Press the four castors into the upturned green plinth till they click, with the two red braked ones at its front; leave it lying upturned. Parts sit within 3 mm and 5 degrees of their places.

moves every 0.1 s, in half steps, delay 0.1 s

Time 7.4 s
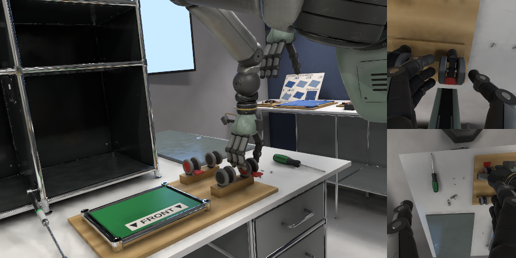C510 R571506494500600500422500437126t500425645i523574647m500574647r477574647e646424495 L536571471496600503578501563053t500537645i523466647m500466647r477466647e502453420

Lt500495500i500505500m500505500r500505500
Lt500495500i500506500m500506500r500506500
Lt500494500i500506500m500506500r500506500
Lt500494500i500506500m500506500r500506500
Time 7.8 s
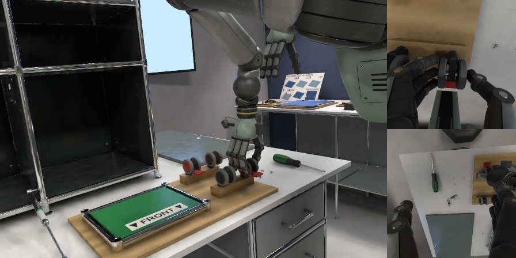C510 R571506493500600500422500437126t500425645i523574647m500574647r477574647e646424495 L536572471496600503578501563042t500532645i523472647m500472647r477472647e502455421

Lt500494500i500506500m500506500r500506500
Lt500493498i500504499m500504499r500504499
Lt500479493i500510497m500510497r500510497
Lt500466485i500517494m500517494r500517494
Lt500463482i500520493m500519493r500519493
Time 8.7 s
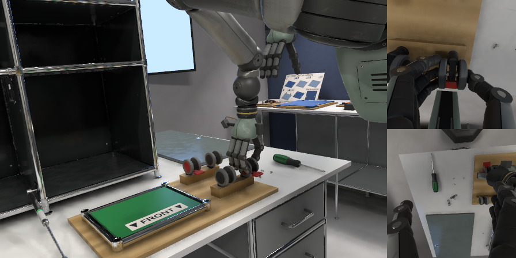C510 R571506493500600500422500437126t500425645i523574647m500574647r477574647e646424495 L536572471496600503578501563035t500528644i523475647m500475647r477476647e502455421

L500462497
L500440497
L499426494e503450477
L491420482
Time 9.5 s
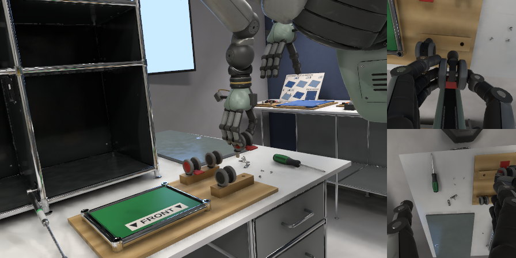C510 R572506493500600500422500437126t500425645i523574647m500574647r477574647e646424495 L530550462497600503578501562035t500528644i523475647m500475647r477476647e497439409

L442498416
L444500416497500497500e455496422
L446500417e458502419
L448512424498500499500e448530424
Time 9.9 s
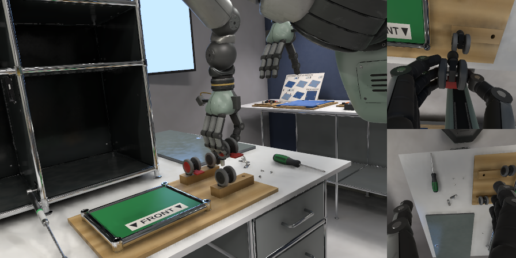C510 R571506493500600500422500437126t500425645i523574647m500574647r477574647e646424495 L517550444499600501578500562035t500528644i523475647m500475647r477476647e486438391

L453526434498500499500e451544437
L465544451e461558463
L478556467497500500500e470560486
L493552484
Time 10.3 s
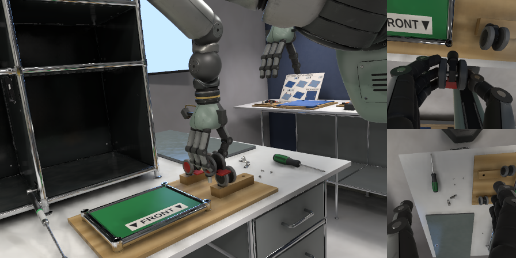C510 R571506493500600500422500437126t500425645i523574647m500574647r477574647e646424495 L508557431500600501578500562035t500528644i523475647m500475647r477476647e475447376

L499540494
L503520500
hold
L501498498
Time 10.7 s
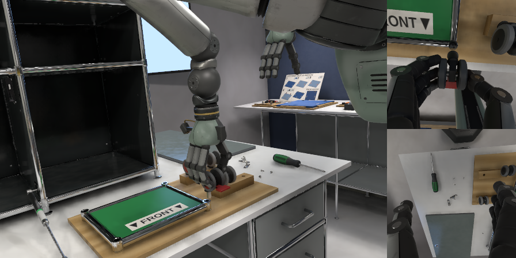C510 R571506493500600500422500437126t500425645i523574647m500574647r477574647e646424495 L507565430500600500578500562035t500528644i523475647m500475647r477476647e473454377

hold
L500498500
L497500503
L494502508
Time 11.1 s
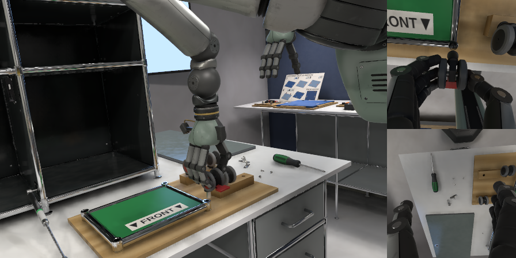C510 R571506493500600500422500437126t500425645i523574647m500574647r477574647e646424495 L507565430500600500578500562035t500528644i523475647m500475647r477476647e473454377

L494502511
L494504511
L496506505
L500510500499500502500
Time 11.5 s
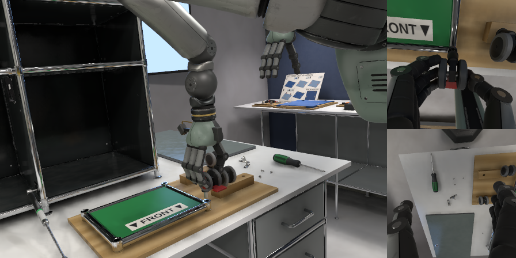C510 R571506493500600500422500437126t500425645i523574647m500574647r477574647e646424495 L505566433500600500578500562035t500528644i523475647m500475647r477476647e473454379

L501514498
L501520498e493522505
L501524498e490532502
L501524498e492532504
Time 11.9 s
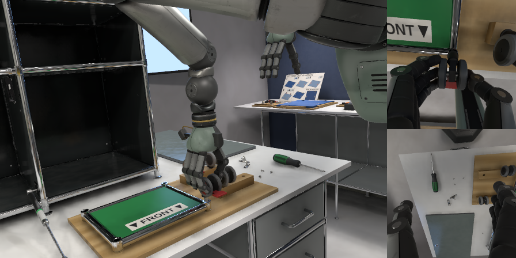C510 R571506493500600500422500437126t500425645i523574647m500574647r477574647e646424495 L505570433499600499579501562035t500528644i523475647m500475647r477476647e473457380

L501522498
L500520497
L500524497
L500530497e493530502
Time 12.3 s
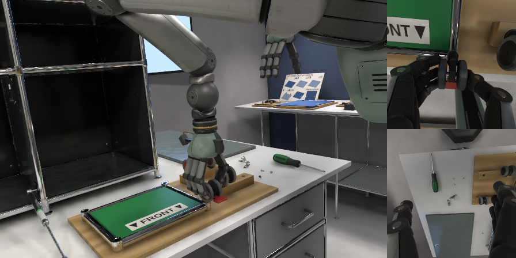C510 R572506493500600500422500437126t500425645i523574647m500574647r477574647e646424495 L505573433499600500579501562034t500527644i523475647m500475647r477476647e472462381

L500534497e492540501
L498538496e493538502
hold
hold
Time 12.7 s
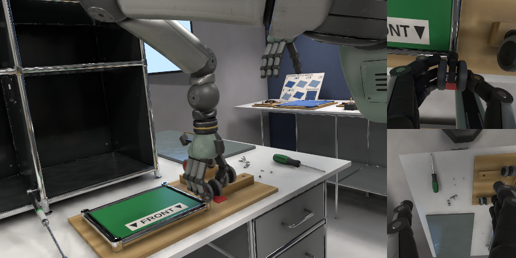C510 R572506493500600500422500437126t500425645i523574647m500574647r477574647e646424495 L505574433498600500579501562034t500527643i523475646m500475646r477475646e471465380

L498524496
L498512496
L500500497
L500490497
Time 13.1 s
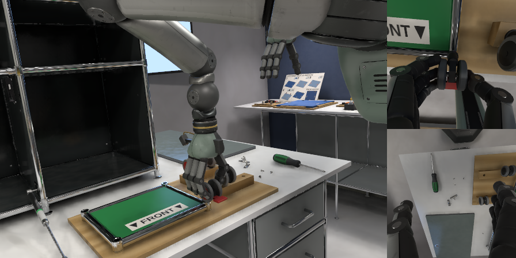C510 R571506493500600500422500437126t500425645i523574647m500574647r477574647e645424495 L505573433499600499579501562034t500527644i523475646m500475646r477475646e471465380

L500486497
L500484497
hold
L501490498
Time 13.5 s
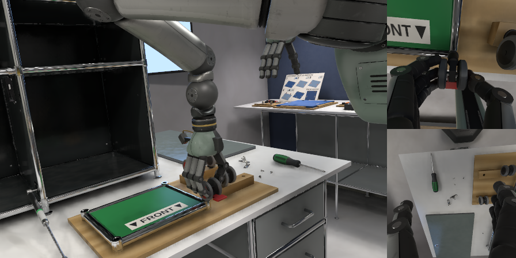C510 R571506493500600500422500437126t500425645i523574647m500574647r477574647e646424495 L505572433499600499579501562035t500528644i523475647m500476647r477476647e471464380

hold
hold
L503502500t500472489i500516495m500516495r500515495
L501508498t500490498i500505499m500505499r500505499
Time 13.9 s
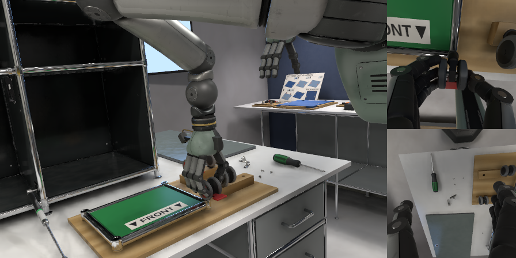C510 R571506493500600500422500437126t500425645i523574647m500574647r477574647e646424495 L505572433499600499579501562035t500528644i523475647m500476647r477476647e471464379

Lt500501500i500499500m500499500r500499500
L501498498
Li500499500m500499500r500499500
Lt500500499i500499500m500499500r500499500
Lt500502500i500497500m500497500r500497500
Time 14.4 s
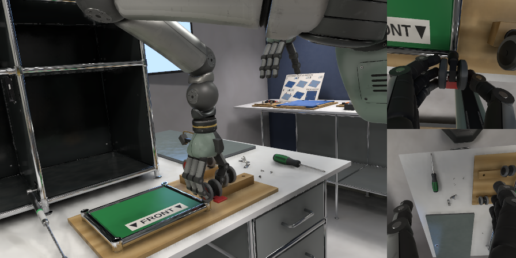C510 R571506493500600500422500437126t500425645i523574647m500574647r477574647e646424495 L505573433499600499579501562039t500531644i523474647m500474647r477474647e471465380

Lt500506500i500492500m500492500r500492500
Lt500512501i500489500m500489500r500489500
Li500490500m500490500r500490500
Lt500506501
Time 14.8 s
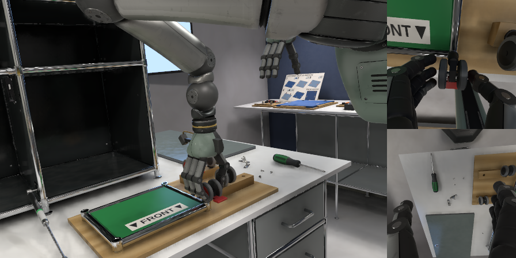C510 R571506493500600500422500437126t500425645i523574647m500574647r477574647e646424495 L505573433499600499578501562054t500537645i523465647m500465647r477466647e471465380

Lt500501500
L503500500
hold
L503490500
L503476497
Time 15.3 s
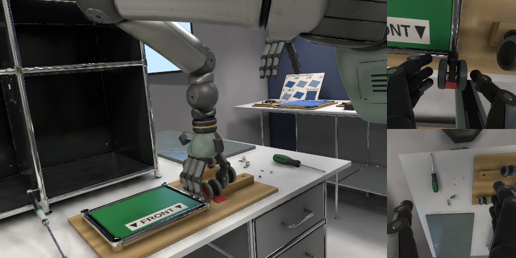C510 R571506493500600500422500437126t500425645i523574647m500574647r477574647e646424495 L505573433499600499578501562062t500541645i523461647m500461647r477461647e471465380

L503458497
L501440498
L508436509
L520444532502498501500
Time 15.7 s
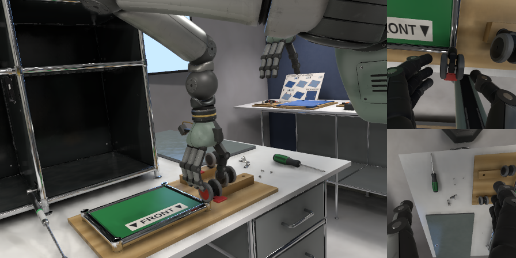C510 R571506493500600500422500437126t500425645i523574647m500574647r477574647e646424495 L505564433499600499579501562062t500540645i523461647m500461647r477461647e471460377

L531462554e524472553
L540482571503498503500e533484576
L542496578505500504500e535494580
L540504571505500504500
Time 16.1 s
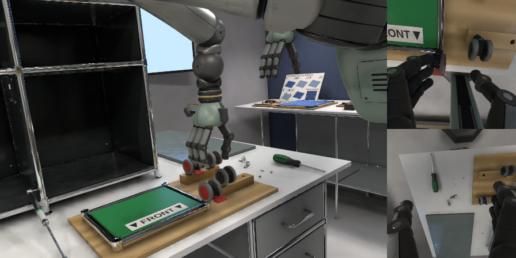C510 R571506493500600500422500437126t500425645i523574647m500574647r477574647e646424495 L511556444498600501578501563062t500540645i523461647m500461647r477461647e476454387

L531512551
L518522525502498501500
L506518508
L501508498
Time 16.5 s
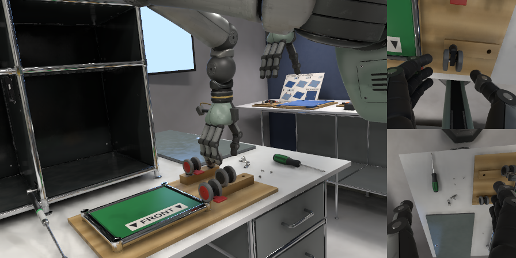C510 R572506494500600500422500437126t500425645i523574647m500574647r477574647e646424495 L517559456496600502577502564062t500540645i523461647m500461647r477461647e482456399

L500502497
hold
hold
L503512497502502501500t500496500i500504500m500504500r500504500
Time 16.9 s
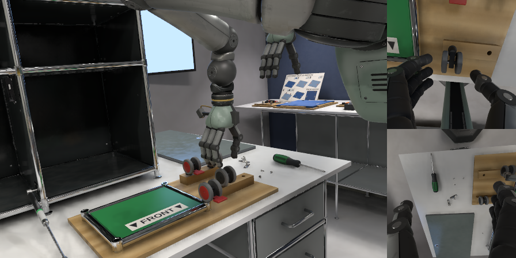C510 R571506493500600500422500437126t500425645i523574647m500574647r477574647e646424495 L517560456496600503577502564062t500540645i523461647m500461647r477461647e482457400

L501526496t500495500i500505500m500505500r500505500
L501538496501502498500t500495500r500505500
L500542497t500495500i500506500m500505500r500505500
L498540499t500495500i500506500m500506500r500505500
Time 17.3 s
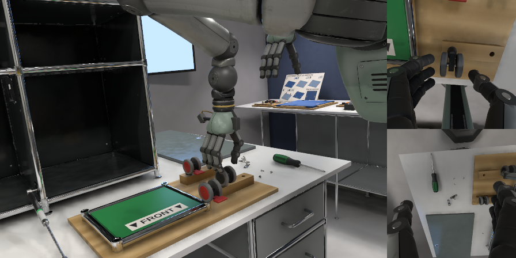C510 R571506493500600500422500437126t500425645i523574647m500574647r477574647e646424495 L518566456496600503578501563054t500537645i523465647m500465647r477465647e481460401

L500532500t500495500i500506500m500506500r500506500
L501516498t500495500i500506500m500506500r500506500
Lt500495500i500506500m500506500r500506500
L500498497t500495500i500507500m500506500r500506500
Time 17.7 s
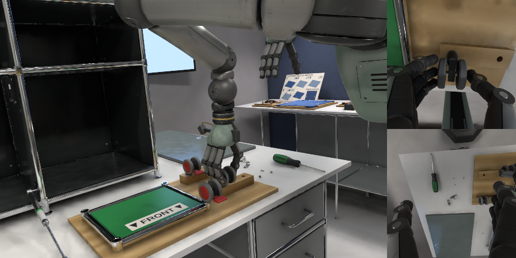C510 R571506493500600500422500437126t500425645i523574647m500574647r477574647e646424495 L517573456496600503578501562043t500532645i523471647m500471647r477471647e481465402

Lt500498500i500507500m500506500r500506500
Lt500493499i500504499m500504499r500504499
Lt500478493i500510496m500510497r500510497
Lt500466485i500517493m500516494r500516494
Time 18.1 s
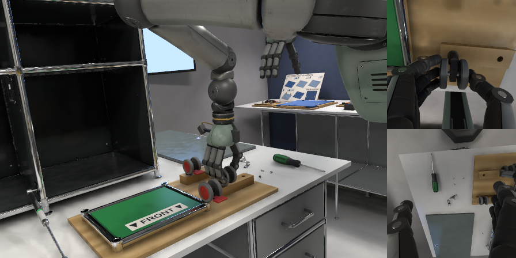C510 R571506493500600500422500437126t500425645i523574647m500574647r477574647e646424495 L517573456496600504578501562038t500531646i523476648m500475647r477476647e481465402

Lt500463482i500519493m500519493r500518493
L501496498t500463482i500521493m500520493r500520493
L501480498t500464483m500521493
L501462498
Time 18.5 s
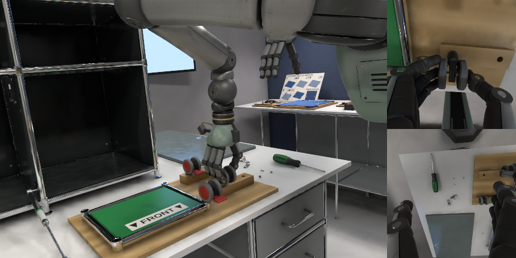C510 R571506493500600500422500437126t500425645i523574647m500574647r477574647e646424495 L517573456496600504578501562035t500528644i523476647m500476647r477476647e481465402

L503440497
L497426495
L469436488e494462467
L438454481e482472449
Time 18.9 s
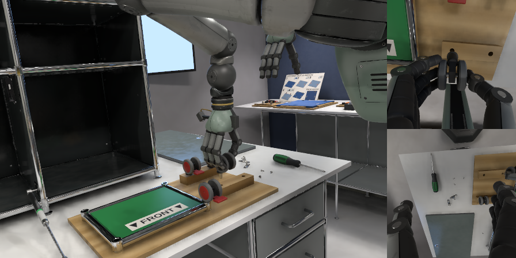C510 R571506493500600500422500437126t500425645i523574647m500574647r477574647e646424495 L517561456496600504578501563035t500528644i523476647m500475647r477476646e481458399

L416476473e475488441
L406494470498500499500
L403500470
L405498471
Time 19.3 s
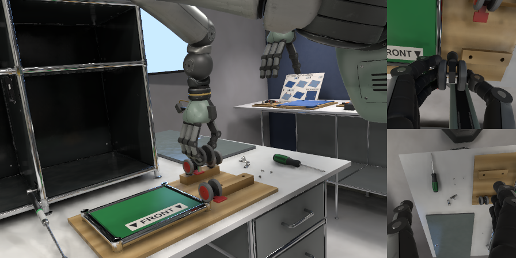C510 R571506493500600500422500437126t500425645i523574647m500574647r477574647e646424495 L500555451497600503578500563035t500528644i523476647m500475647r477476646e476454386

L406496470498500499500
L404498469
L407498471
L403498470499500502500e495500475
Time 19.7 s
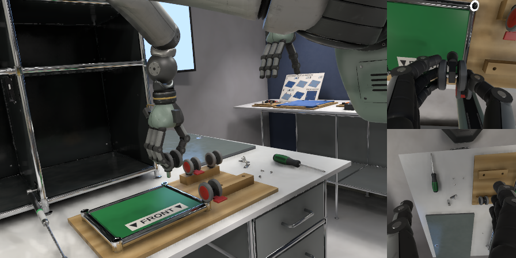C510 R571506493500600500422500437126t500425645i523574647m500574647r477574647e646424495 L479555445498600502578500562035t500528644i523476647m500475647r477476646e471456374

L405498471
L405496471499500502500
L406498470498500499500
L405498471
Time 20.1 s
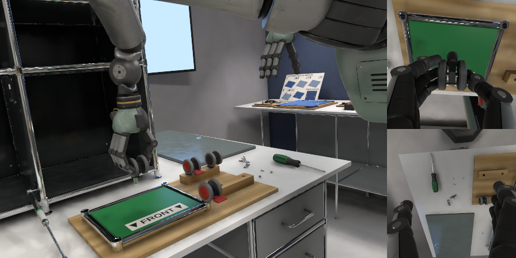C510 R571506493500600500422500437126t500425645i523574647m500574647r477574647e646424495 L457555438499600501578500562035t500528644i523476647m500475647r477476646e470457369

L407498471
L409502472499500502500
L425518478497500500500
L444536483
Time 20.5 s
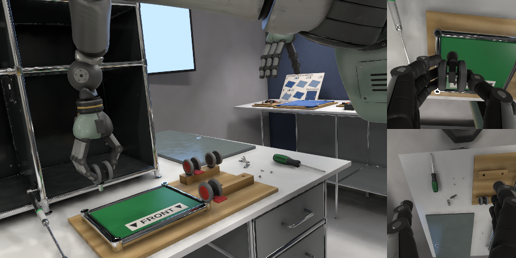C510 R571506493500600500422500437126t500425645i523574647m500574647r477574647e646424495 L436556432500600501578500562035t500528644i523476647m500475647r477476646e469459369

L468542489
L489536494
L503520497
hold
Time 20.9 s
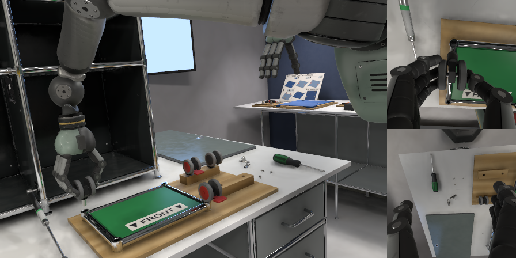C510 R571506493500600500422500437126t500425645i523574647m500574647r477574647e646424495 L427564430500600500578500562035t500528644i523476647m500475647r477476646e469464373

hold
L503496500
hold
L499500507
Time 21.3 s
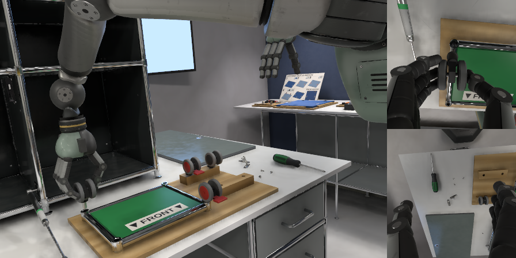C510 R571506493500600500422500437126t500425645i523574647m500574647r477574647e646424495 L427565430500600500578500562035t500528644i523476647m500475647r477476646e469465373

L497502513
L495504516499500502500
L495502516
L500504510
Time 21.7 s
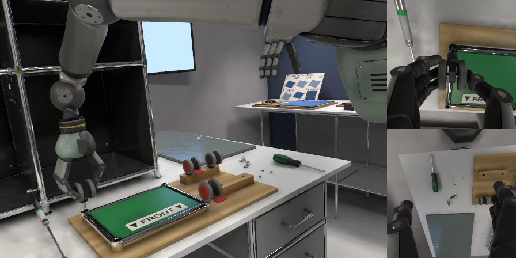C510 R571506493500600500422500437126t500425645i523574647m500574647r477574647e646424495 L426566432500600500578501562035t500528644i523476647m500475647r477476646e469466377

L503508503
L503514497500500500500
L503520497
L501524498
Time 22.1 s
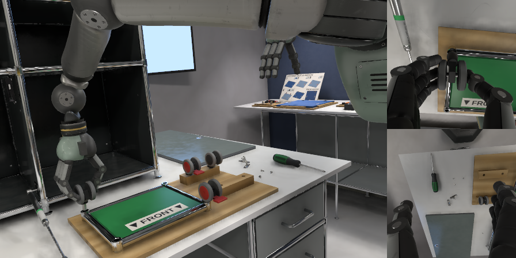C510 R571506493500600500422500437126t500425645i523574647m500574647r477574647e646424495 L426568434500600499578501562035t500528644i523476647m500475647r477476646e470468379

L503522500
L503520500
L503520500
L504526498
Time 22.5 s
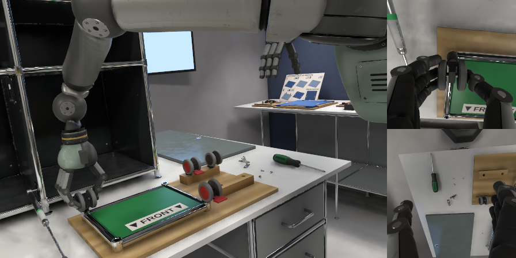C510 R571506493500600500422500437126t500425645i523574647m500574647r477574647e646424495 L425573434500600499578501562034t500527644i523476647m500475647r477476646e470470380

L501532498t500466484m500522492
L501538498
L503542497t500465484m500521493
hold
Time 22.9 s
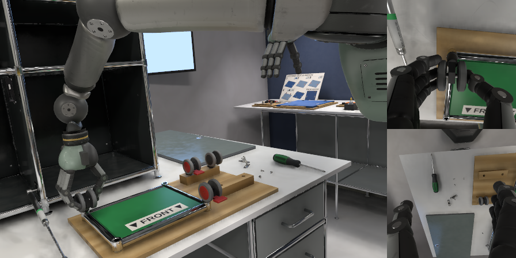C510 R572506493500600500422500437126t500425645i523574647m500574647r477574647e646424495 L426574434499600500578501563034t500527643i523476647m500475646r477476646e470472381

hold
L501526496
L501514496
L501502496
